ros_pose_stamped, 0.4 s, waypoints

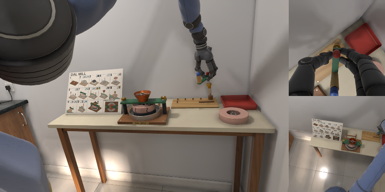R 440 -1084 171, 2 -27 -96, -100 -7 0, 16, tips 0 -21 176, 15 17 179, -15 16 178. Base. Camera -239 -252 428, 83 -46 -32, -52 -85 -12
pose: {position: {x: 0.4404, y: -1.0840, z: 0.1714}, orientation: {x: 0.725, y: -0.675, z: 0.101, w: 0.092}}
gripper: {position: 0.0156}
thumb: {thumb_x: 0.0000, thumb_y: -0.0214, thumb_z: 0.1762}
index: {index_x: 0.0152, index_y: 0.0170, index_z: 0.1788}
middle: {middle_x: -0.0152, middle_y: 0.0163, middle_z: 0.1783}
base: {forward: 0.0000, left: 0.0000, turn_left: 0.000}

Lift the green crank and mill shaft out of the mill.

pose: {position: {x: 0.4419, y: -1.1048, z: 0.1588}, orientation: {x: 0.730, y: -0.680, z: 0.051, w: 0.042}}
gripper: {position: 0.0011}
thumb: {thumb_x: 0.0000, thumb_y: 0.0046, thumb_z: 0.1642}
index: {index_x: 0.0152, index_y: -0.0049, index_z: 0.1696}
middle: {middle_x: -0.0152, middle_y: -0.0055, middle_z: 0.1685}
base: {forward: 0.0000, left: 0.0001, turn_left: 0.000}
